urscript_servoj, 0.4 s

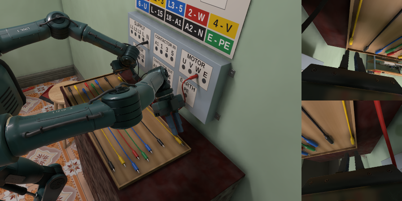R joints 94 13 -113 58 -106 102 -49, 588 -245 909, 1 -67 -74, 100 3 -1, 17. L joints 99 9 -124 57 85 -96 133, 589 232 905, 2 67 -74, -100 3 0, 17. Torso joints 352. Base. Camera 190 -631 1465, 45 64 -62, 84 -54 5
servoj([1.6409, 0.2352, -1.9645, 1.0118, -1.8562, 1.7871, -0.8618]) # right
rq_move(216) # right
servoj([1.7217, 0.1576, -2.1664, 0.9955, 1.4764, -1.6823, 2.3174]) # left
rq_move(216) # left
set_torso([0.352])
set_base([0.000, 0.000, 0.0000])

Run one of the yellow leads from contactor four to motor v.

servoj([1.6188, 0.1954, -1.9687, 0.9090, -1.8588, 1.7752, -0.8987]) # right
servoj([1.6916, 0.1251, -2.1677, 0.8970, 1.4741, -1.6869, 2.2829]) # left
set_base([0.000, 0.000, 0.0002])
